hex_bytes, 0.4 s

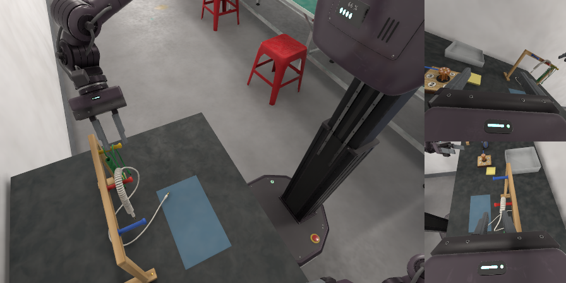R -224 462 347, 32 71 -63, -90 0 -44, 30. L 186 593 0, -98 7 -20, -21 -37 91, 110. Base. Camera 777, 1 80 61, 100 -1 0

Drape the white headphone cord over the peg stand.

749485647800800800B9A8018107FD800800800000800800800
